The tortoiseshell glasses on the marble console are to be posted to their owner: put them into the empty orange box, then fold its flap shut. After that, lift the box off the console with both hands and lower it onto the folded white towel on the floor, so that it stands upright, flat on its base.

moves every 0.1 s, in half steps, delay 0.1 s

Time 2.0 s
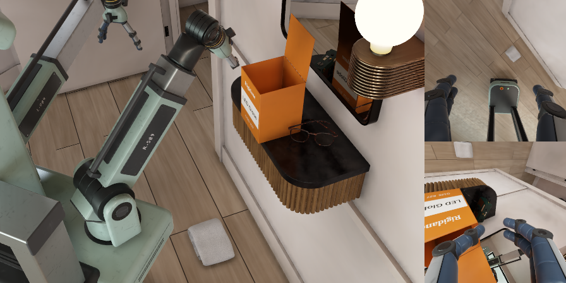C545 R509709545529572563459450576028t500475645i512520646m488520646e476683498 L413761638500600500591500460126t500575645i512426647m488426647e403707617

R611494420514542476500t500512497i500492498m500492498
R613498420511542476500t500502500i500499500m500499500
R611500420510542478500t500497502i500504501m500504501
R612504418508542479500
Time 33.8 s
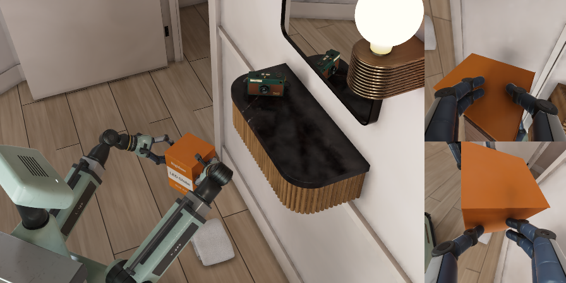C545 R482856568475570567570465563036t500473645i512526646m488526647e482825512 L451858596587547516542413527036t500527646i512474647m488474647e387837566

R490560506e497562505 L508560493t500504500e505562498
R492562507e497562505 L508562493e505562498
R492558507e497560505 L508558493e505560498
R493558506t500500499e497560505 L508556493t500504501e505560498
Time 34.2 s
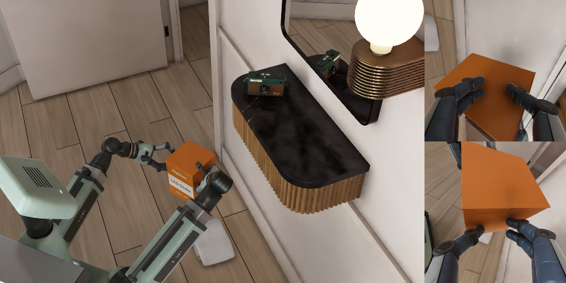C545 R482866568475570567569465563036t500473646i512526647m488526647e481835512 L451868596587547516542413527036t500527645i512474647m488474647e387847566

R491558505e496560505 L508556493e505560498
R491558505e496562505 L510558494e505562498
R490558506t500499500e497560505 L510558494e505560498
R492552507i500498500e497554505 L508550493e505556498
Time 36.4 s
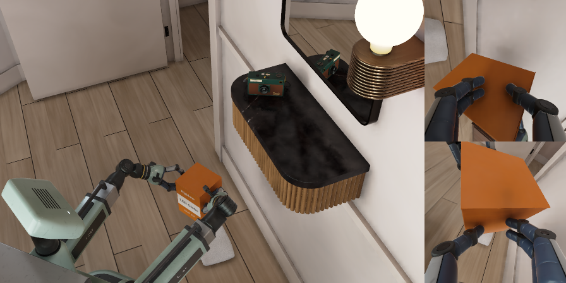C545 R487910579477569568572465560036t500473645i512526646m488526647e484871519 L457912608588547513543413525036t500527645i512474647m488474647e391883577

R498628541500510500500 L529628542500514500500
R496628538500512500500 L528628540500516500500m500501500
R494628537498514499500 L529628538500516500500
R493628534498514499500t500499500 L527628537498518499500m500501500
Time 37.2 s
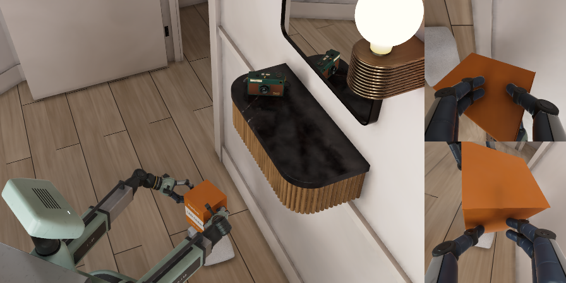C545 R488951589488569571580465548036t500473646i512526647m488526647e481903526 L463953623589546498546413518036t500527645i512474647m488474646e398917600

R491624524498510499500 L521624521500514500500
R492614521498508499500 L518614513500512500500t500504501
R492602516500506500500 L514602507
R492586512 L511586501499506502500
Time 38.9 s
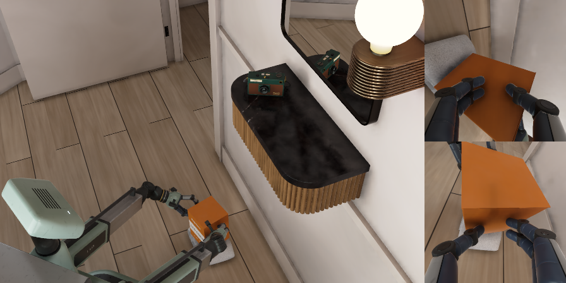C545 R488983593494569572584464541036t500473646i512526647m488526647e478931530 L466985628588547491548413514036t500527645i512474647m488474647e402946612

R495512506 L507510490m500501499
R495512506 L507512490
R495512506 L507512490
R495512506t500498500 L507512490
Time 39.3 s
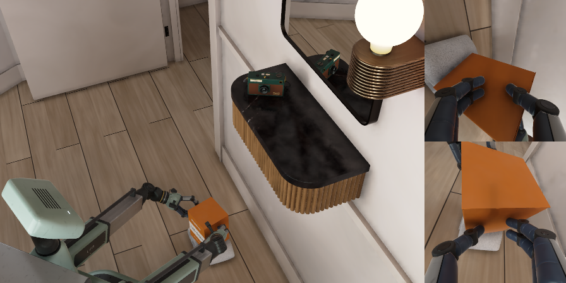C545 R488985593494569572584464541036t500473646i512526647m488526647e478932531 L466987628588547491548413514036t500527645i512474647m488474646e402948612

R495512506 L507512490t500504502
R495514506 L507512490
R495514506 L507512490
R493512506 L507512490
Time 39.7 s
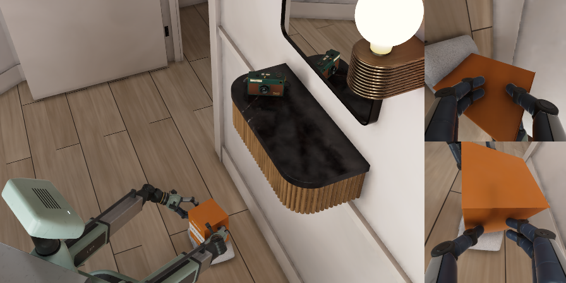C545 R488987593494569572584464541037t500472645i512526647m488526647e478934531 L466989628588547492547413515036t500527646i512474647m488474646e402950613

R493514506 L509514491m500501501
R500498500500500500500t500500501 L500498500500500500500m500500501
Lt500501500m500499501
Lt500499500m500498501
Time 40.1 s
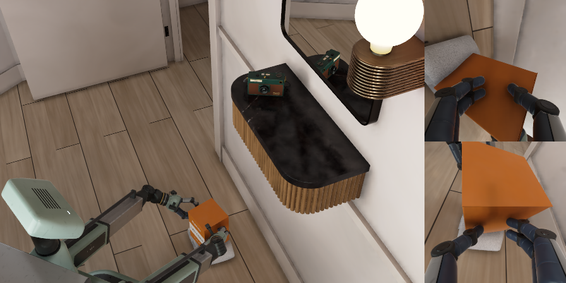C545 R488988593495569572584464541038t500472646i512526647m488526647e478935530 L465990628588546492547413515038t500530646i512474647m488476646e402951613

Rt500501500i500499500
Lt500499500
Rt500502499i500500499 Lm500499500
R501498498 L499496502m500499500
R508494488 L490494511t500499499m500499500
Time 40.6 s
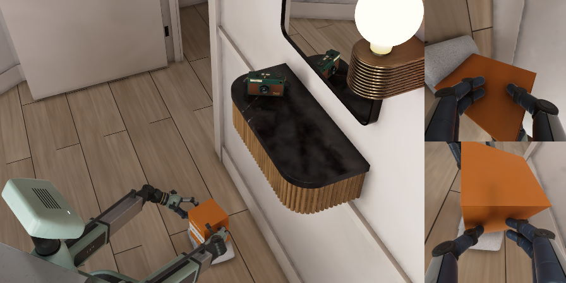C545 R488988593495569572584464541036t500473646i512525647m488526647e478934530 L465989628588546492547413515037t500528646i512474647m488474647e402951613

R519490474 L480490524
R529476458 L468478540
R536460446499498502500t500492500i500508500m500507500 L457462548t500507500i500493500m500493500
R542436440t500481500i500519500m500519500 L449440551t500519500i500481500m500482500
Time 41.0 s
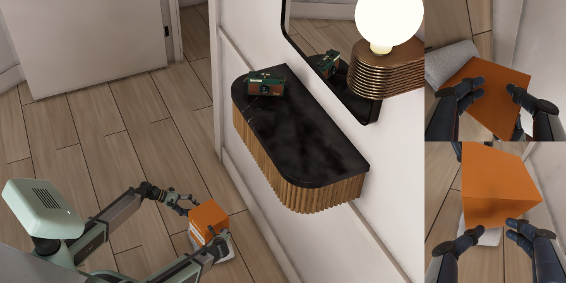C545 R491986588494569572584464541036t500473645i512526646m488526647e480933527 L462987632588546492547413515037t500527645i512474647m488473647e400949615

R542418438498496504500t500470500i500530500m500530500 L445422551t500529500i500470500m500471500
R538406443t500465500i500534500m500534500 L447410546t500535500i500469500m500469500
R532404451t500469500i500531500m500531500 L451408539t500530500i500469499m500469499
R525408461499498502500t500483500m500520499 L458412529t500517500i500480499m500480499
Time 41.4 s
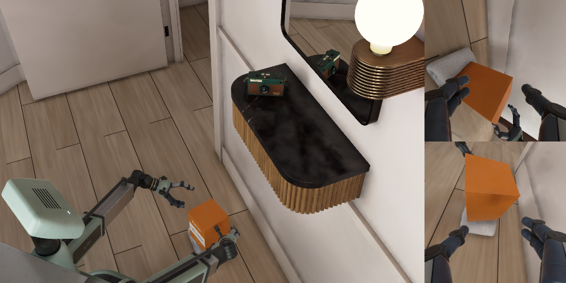C545 R498973578492569571584466543103t500439646i512559647m488559648e485923519 L453975640588546492547413515101t500561646i512443648m488443648e393940622

R521420470i500510499m500510499 L466422521i500488499m500488499
R514446480499498502500t500495499 L478448514t500505499
Rt500497499 Lt500504499
Lt500502499
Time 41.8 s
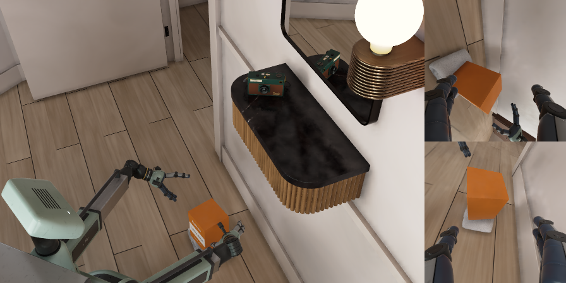C545 R501961574491570571584467544126t500425646i512573647m488574647e488913514 L448964644588547492547413515126t500574646i512426646m488426647e388929626

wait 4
L501498498
L503498499
hold
hold
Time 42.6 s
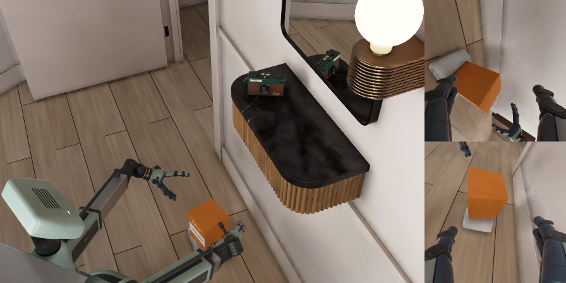C545 R501961573490570571584467544126t500425645i512574647m488574647e489912514 L448963644588546492547413515126t500575645i512426647m488426647e387928626

L501498498
hold
hold
hold
hold
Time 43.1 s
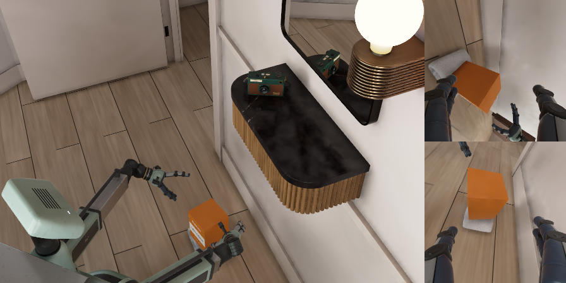C545 R501961573490570571584467544126t500425645i512574647m488574647e489912514 L448963644588546492547413515126t500575645i512426647m488426647e388928626

hold
hold
hold
hold
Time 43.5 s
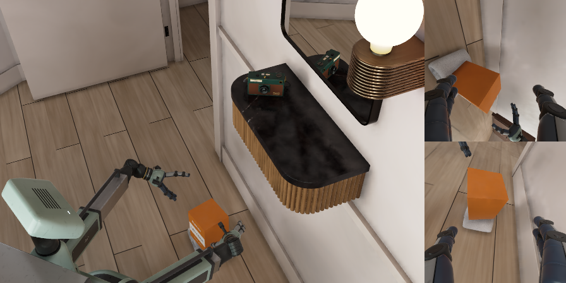C545 R501961573490570571584467544126t500425645i512574647m488574647e489912514 L448963644588546492547413515126t500575645i512426647m488426647e388928626

hold
hold
hold
hold
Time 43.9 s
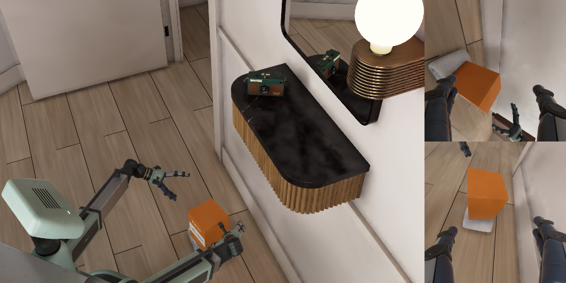C545 R501961573490570571584467544126t500425645i512574647m488574647e489912514 L448963644588546492547413515126t500575645i512426647m488426647e388928626

done
